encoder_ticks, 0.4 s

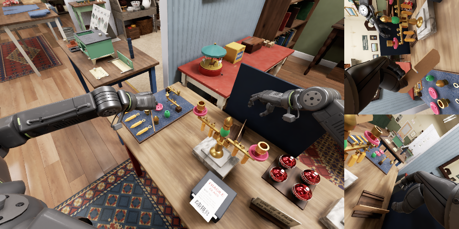R joints 63 39 -57 78 82 -51 -28, 654 -159 221, 22 11 -97, 59 78 23, 40, tips 13 13 104, 20 66 105, 5 66 105, -8 34 56, -18 33 50. L joints 41 72 -50 123 47 -38 -25, 532 249 232, 67 22 -71, -36 93 -5, 0, tips 13 -32 104, 20 -45 105, 5 -43 105, -9 -36 47, -18 -35 43. Torso joints 755. Base. Head 18 46. Camera 131 25 651, 66 21 -72, 31 -95 0
2765,2496,1396,2932,2985,1470,1726,40,13,13,104,20,66,105,5,66,105,-8,34,56,-18,33,50,2515,2863,1479,3450,2588,1612,1769,0,13,-32,104,20,-45,105,5,-43,105,-9,-36,47,-18,-35,43,755,0,0,2048,2253,2571

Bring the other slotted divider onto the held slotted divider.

2707,2426,1338,2844,2975,1528,1471,40,13,13,104,20,66,105,5,66,105,-8,35,56,-18,33,49,2418,2783,1450,3506,2287,1573,1801,0,12,-43,100,19,-41,103,5,-37,102,-9,-36,47,-18,-35,43,755,0,0,2048,2253,2571
